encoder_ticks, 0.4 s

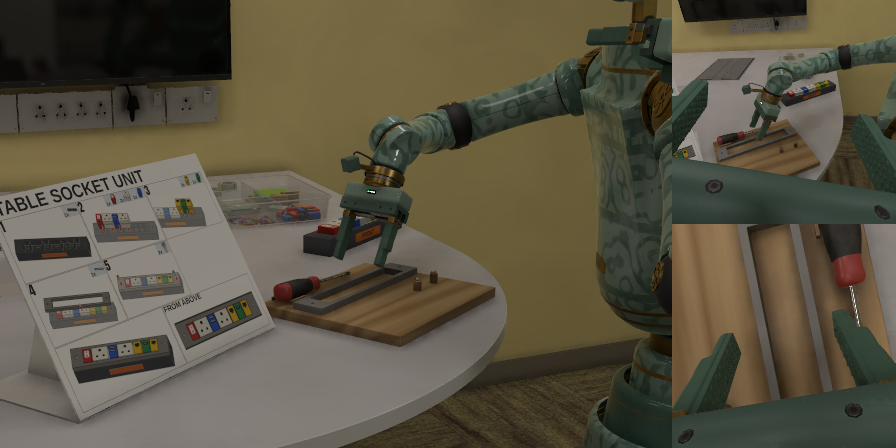R joints 80 26 -78 98 -139 75 -5, 563 -7 79, 30 42 -86, 82 -58 0, 72. L joints 33 46 79 140 -77 117 -42, 221 307 445, 53 -85 -7, -82 -49 -30, 110. Torso joints 230. Base. Camera 608 1715 545, 0 -97 -23, -100 0 0
2959,2345,1155,3162,461,2906,1990,72,2426,2577,2946,3638,1174,3379,1568,110,230,0,0,2048

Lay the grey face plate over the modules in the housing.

2916,2339,1144,3133,441,2861,1989,72,2426,2577,2946,3638,1174,3379,1568,110,230,0,0,2048
